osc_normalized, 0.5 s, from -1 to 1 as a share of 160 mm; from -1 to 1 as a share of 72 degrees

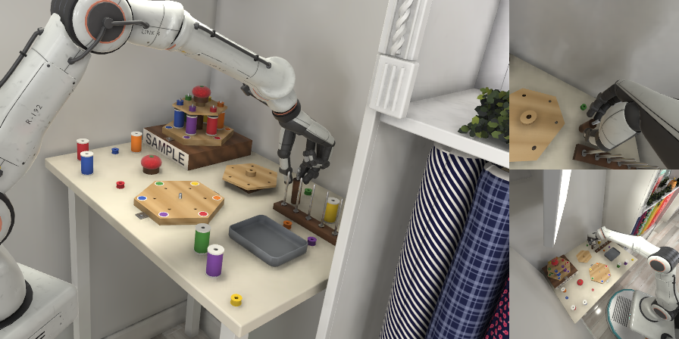R 706 -349 75, 0 -1 -100, 82 -57 0, 26, tips 21 42 176, 34 89 178, 9 89 178, -14 57 94, -31 56 85. Camera -412 -619 587, 86 30 -41, 37 -92 12

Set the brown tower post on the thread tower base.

[0.002, 0.002, -0.012, 0.000, 0.000, 0.000, 0.75, 0.002, 0.003, 0.001, 0.000, -0.058, 0.001, 0.000, -0.021, 0.002, 0.000, 0.000, 0.000, 0.000, 0.000, 0.000]
